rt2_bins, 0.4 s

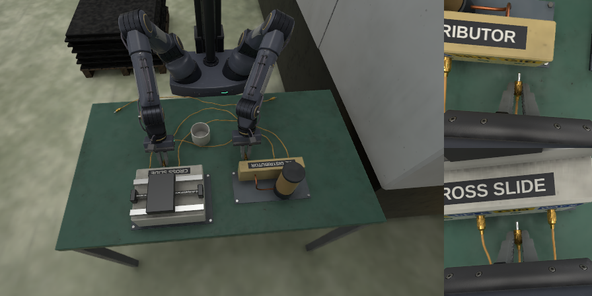R 619 -233 909, 35 0 -94, 0 -100 0, 12. L 617 107 907, 34 1 -94, 0 -100 -1, 12. Base. Camera 1097 -37 1785, -51 5 -86, 9 100 0

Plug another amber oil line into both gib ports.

0 130 128 126 128 128 128 255 131 128 126 128 127 128 255 128 128 128
